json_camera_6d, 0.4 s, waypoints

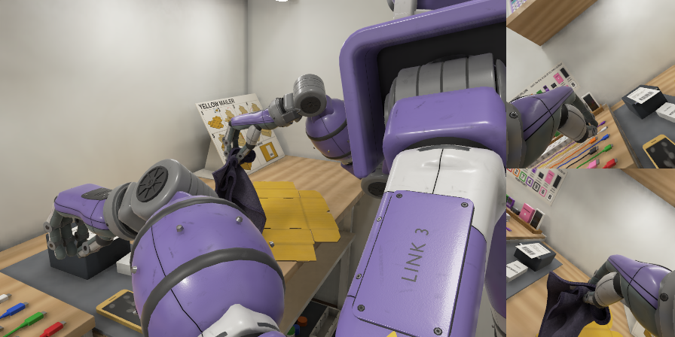R -42 -24 907, -32 87 39, -87 -43 24, 0, tips 16 42 125, 21 58 126, 4 56 125, -13 49 121. L -239 108 548, -46 74 49, 73 63 -26, 0, tips 15 -41 123, 21 -51 125, 4 -49 125, -12 -51 122. Base. Camera 1214, 0 -96 -28
{"right": {"position": [-0.042, -0.024, 0.907], "rotation": [-0.373, 0.262, -0.890, -0.872, -0.427, 0.240], "gripper": 0.000, "thumb": [0.016, 0.042, 0.125], "index": [0.021, 0.058, 0.126], "middle": [0.004, 0.056, 0.125], "ring": [-0.013, 0.049, 0.121]}, "left": {"position": [-0.239, 0.108, 0.548], "rotation": [0.500, -0.245, 0.831, 0.734, 0.629, -0.256], "gripper": 0.000, "thumb": [0.015, -0.041, 0.123], "index": [0.021, -0.051, 0.125], "middle": [0.004, -0.049, 0.125], "ring": [-0.012, -0.051, 0.122]}, "base": [0.000, 0.000, 0.000]}

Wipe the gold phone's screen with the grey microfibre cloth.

{"right": {"position": [-0.041, -0.024, 0.908], "rotation": [-0.373, 0.261, -0.891, -0.872, -0.427, 0.240], "gripper": 0.000, "thumb": [0.021, 0.083, 0.101], "index": [0.019, 0.032, 0.114], "middle": [0.005, 0.043, 0.118], "ring": [-0.013, 0.050, 0.121]}, "left": {"position": [-0.238, 0.108, 0.549], "rotation": [0.500, -0.244, 0.831, 0.733, 0.630, -0.256], "gripper": 0.000, "thumb": [0.015, -0.045, 0.123], "index": [0.021, -0.048, 0.124], "middle": [0.004, -0.049, 0.125], "ring": [-0.012, -0.052, 0.122]}, "base": [0.013, 0.050, -0.002]}
